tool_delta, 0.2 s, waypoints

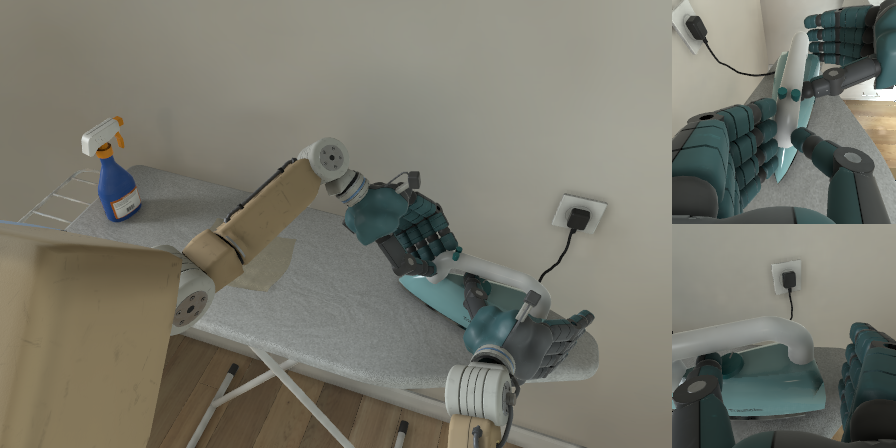R 337 736 558, 50 35 79, 82 11 -57, 156, tips 0 -97 180, 43 93 184, 14 93 184, -14 93 184, -43 93 184. L 184 715 660, 74 64 -22, -29 0 -96, 16, tips 0 23 179, 43 -20 183, 14 -20 183, -14 -20 183, -43 -20 183. Camera 1702, 2 69 72, 100 -2 0

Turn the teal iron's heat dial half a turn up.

R505501484497499494500t500500500i500500500m500500500r500500500l500500500 L501500501499501500497t500498500i500501500m500502500r500501500l500501500
